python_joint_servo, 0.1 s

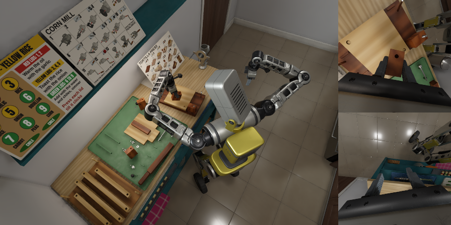R joints 116 81 -90 125 -72 108 -4, 309 -330 217, 0 0 -100, -77 63 0, 63. L joints 106 34 -105 79 -58 85 -59, 480 137 152, -20 -24 -95, -96 22 15, 36. Torso joints 397. Base. Camera -257 428 1279, 48 -14 -87, -42 -90 -9
right.servo_j([2.024, 1.419, -1.575, 2.180, -1.252, 1.892, -0.074])
right.gripper.move(0.063)
left.servo_j([1.842, 0.586, -1.836, 1.386, -1.012, 1.491, -1.031])
left.gripper.move(0.036)
torso.move(0.397)
base.move(0.000, 0.000, 0.000)

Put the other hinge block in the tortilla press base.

right.servo_j([2.024, 1.419, -1.574, 2.179, -1.250, 1.893, -0.075])
left.servo_j([1.820, 0.500, -1.805, 1.331, -0.953, 1.508, -1.147])
left.gripper.move(0.000)
